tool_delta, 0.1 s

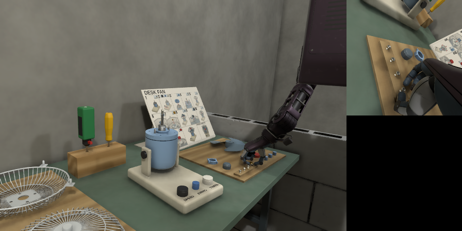R 311 347 839, 0 100 7, -99 -1 12, 6, tips 14 26 90, 15 53 91, 5 36 62, -8 34 55, -18 33 50. Base. Camera 363, 1 20 98, 100 -4 0

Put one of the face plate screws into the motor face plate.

R500500504500500500501t500499500i500499500m500500500r500500500l500500499 B500500500
